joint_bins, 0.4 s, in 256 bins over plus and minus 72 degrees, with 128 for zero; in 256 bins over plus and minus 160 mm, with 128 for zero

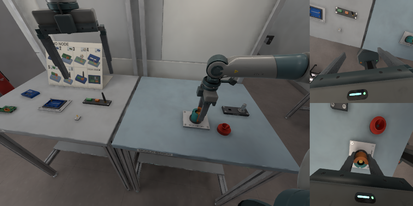R joints 109 63 -112 121 -85 81 -12, 501 -353 52, -1 0 -100, -92 39 1, 49. L joints 123 26 -94 94 -59 98 -111, 554 96 321, 0 0 -100, 0 -100 0, 128. Torso joints 666. Camera 137 -22 519, 72 -18 -67, -25 -97 0

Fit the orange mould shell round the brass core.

126 128 128 128 126 127 128 71 128 128 128 128 128 128 128 255 128
